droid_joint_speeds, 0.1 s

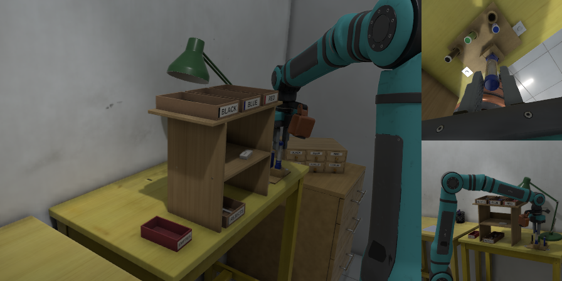R joints 0 6 104 0 71 160, 700 1 113, 0 1 -100, 34 -94 0, 26. Camera -338 393 451, 95 -14 -29, -14 -99 4

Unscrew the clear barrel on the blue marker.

[0.00, 0.00, 0.00, 0.00, 0.02, -2.08, 0.88]
